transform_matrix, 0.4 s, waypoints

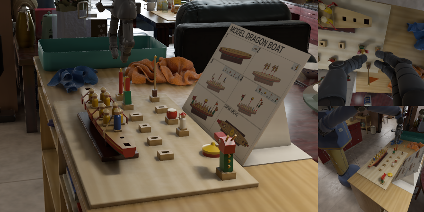R 903 14 172, -1 6 -100, 30 95 6, 20, tips 0 -22 176, 15 21 178, -15 20 178. Camera 41 -1227 525, 60 73 -32, 78 -62 2
matrix: -0.954 0.301 -0.009 0.903 0.300 0.952 0.061 0.014 0.027 0.055 -0.998 0.172; gripper: 0.020; thumb: 0.000 -0.022 0.176; index: 0.015 0.021 0.178; middle: -0.015 0.020 0.178

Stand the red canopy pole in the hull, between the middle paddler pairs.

matrix: -0.991 0.136 -0.016 0.933 0.134 0.989 0.061 0.055 0.025 0.058 -0.998 0.131
